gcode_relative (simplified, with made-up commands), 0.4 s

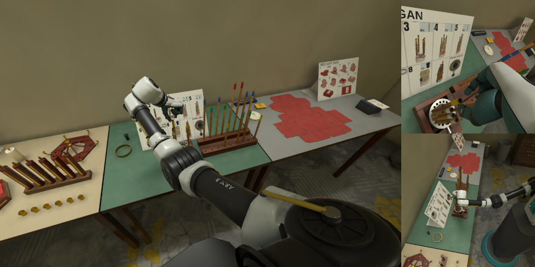R 645 -254 280, 0 0 -100, 33 -95 1, 9, tips 15 30 124, 15 64 125, 7 44 72, -10 41 64, -22 39 57. Base. Head -32 44. Camera 63 -46 762, 61 -38 -70, -53 -85 0

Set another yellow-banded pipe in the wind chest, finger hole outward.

G91 G1 X-20.5 Y-44.4 Z3.2 A2.0 B-4.7 C22.9 S9.7
M100 (middle) 0.0 0.3 1.0
M100 (ring) 0.1 -1.5 1.2
M100 (little) 0.7 -0.1 2.1
